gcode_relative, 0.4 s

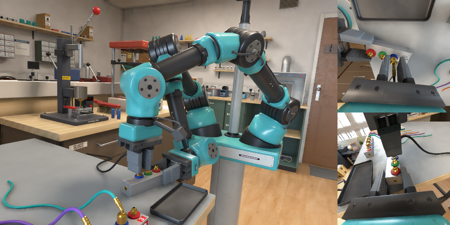R 694 -9 23, 96 -24 -12, -25 -97 0, 35. L 758 -32 60, 0 -1 -100, 98 -17 0, 21. Camera 1176 273 268, -86 -48 -15, -50 87 6

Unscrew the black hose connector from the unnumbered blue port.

T1 G91 G1 X0.0 Y0.0 Z0.0 A0.0 B0.0 C0.0 S0.4
T2 G91 G1 X0.0 Y-0.4 Z0.2 A0.5 B0.0 C-44.2 S9.1
